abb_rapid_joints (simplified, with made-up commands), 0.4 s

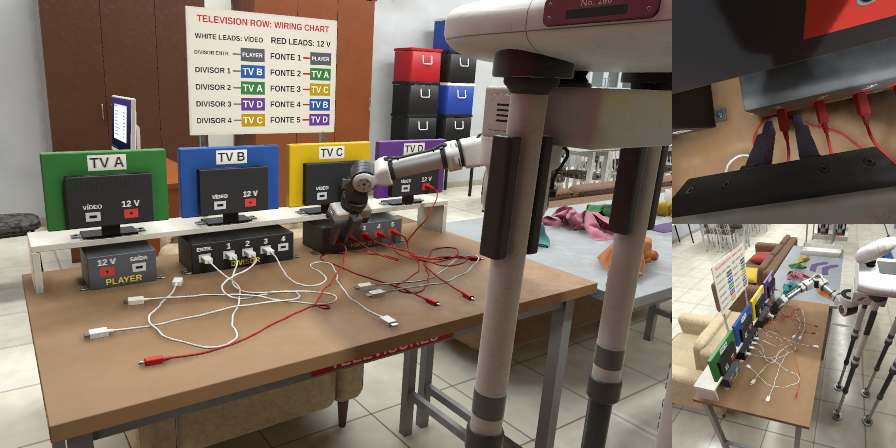R joints 53 98 -104 104 67 -57 62, 848 -24 51, 50 -1 -86, -1 -100 1, 27. Torso joints 637. Base. Camera -399 771 467, 82 -52 -25, -53 -85 3
MoveAbsJ [52.6,98.2,-104.4,104.0,67.1,-57.1,61.7], v10, fine, tool0;
g_MoveTo 26.7;
Set_torso [636.6];
Set_base [0.0,0.0,0.0];

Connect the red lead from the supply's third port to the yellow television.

MoveAbsJ [54.3,99.2,-103.4,106.9,67.3,-58.0,62.7], v40, fine, tool0;
Set_base [0.3,0.0,0.0];
